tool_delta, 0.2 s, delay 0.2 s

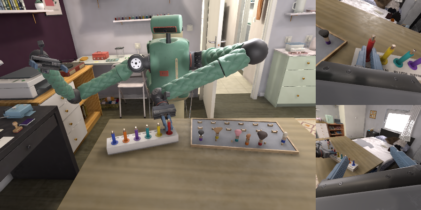R -481 204 804, 66 7 -74, -68 -37 -64, 110. L 24 485 714, 19 36 -91, -98 0 -21, 12. Base. Camera 555, -2 46 89, 100 5 0

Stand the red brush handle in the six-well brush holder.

R501500500 L487499506500500500488 B500500500
